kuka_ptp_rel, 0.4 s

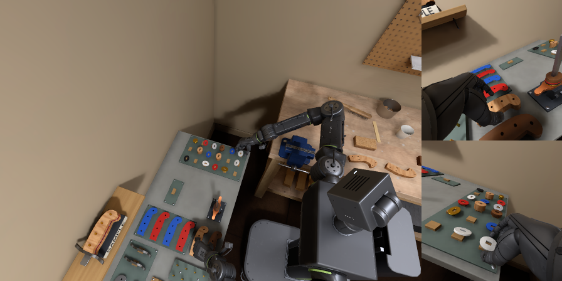R joints 91 101 -121 121 61 -19 51, 403 -371 8, 11 41 -90, 98 -17 4, 19, tips 12 17 104, 13 61 105, 5 36 62, -8 34 55, -18 33 50. L joints 107 58 -124 128 42 -37 96, 474 122 84, 0 -40 -92, -99 12 -5, 24, tips 13 -14 104, 13 -64 106, 6 -36 62, -8 -34 55, -18 -33 50. Torso joints 741. Base. Camera 409 237 1122, 14 -50 -86, -97 -25 -1

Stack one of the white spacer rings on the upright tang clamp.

R: PTP_REL {A1 0.07, A2 0.00, A3 -0.09, A4 0.16, A5 -0.49, A6 -0.07, A7 0.50}
R: GRIP(12.2)
R: SET_thumb({thumb_x 0.1, thumb_y 1.5, thumb_z 0.0})
R: SET_index({index_x 0.1, index_y -4.1, index_z 0.1})
